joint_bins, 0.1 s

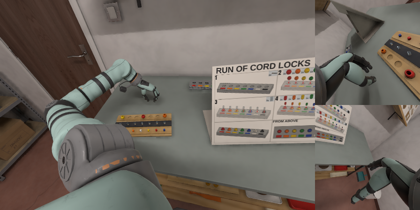R joints 107 83 -68 132 -128 100 -135, 428 -185 278, 0 0 -100, 100 0 0, 81, tips 13 -10 103, 18 89 104, 3 90 105. L joints -36 64 47 97 130 -84 -31, 271 583 66, 1 0 -100, -87 50 0, 20, tips 13 -23 104, 21 -56 106, 6 -55 105. Torso joints 225. Base. Head 62 39. Camera 107 77 514, 26 68 -68, 88 -46 -13

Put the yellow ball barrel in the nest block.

128 128 128 128 128 128 128 255 128 128 128 128 128 128 128 128 128 119 120 137 127 138 117 117 66 128 128 128 128 128 128 128 128 128 128 128 128 128 128 128
